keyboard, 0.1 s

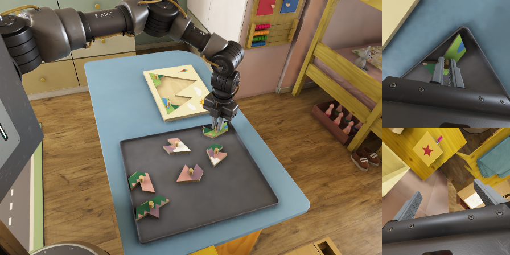R -97 349 -202, 0 100 0, 9 0 100, 110. L 140 700 731, 0 100 0, 83 0 -56, 11. Base. Camera 731, 5 70 72, 100 -6 0

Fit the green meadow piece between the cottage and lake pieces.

L> r4 x11
